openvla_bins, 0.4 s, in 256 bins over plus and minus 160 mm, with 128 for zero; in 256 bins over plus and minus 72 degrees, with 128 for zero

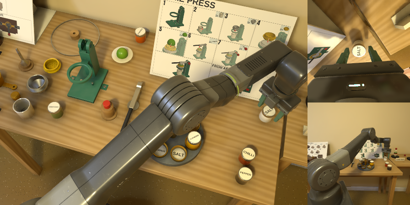R 379 26 1034, -1 50 86, 61 69 -40, 60. Base. Camera 957, 0 -50 -87

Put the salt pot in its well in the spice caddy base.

128 131 133 128 128 128 67 128 128 128
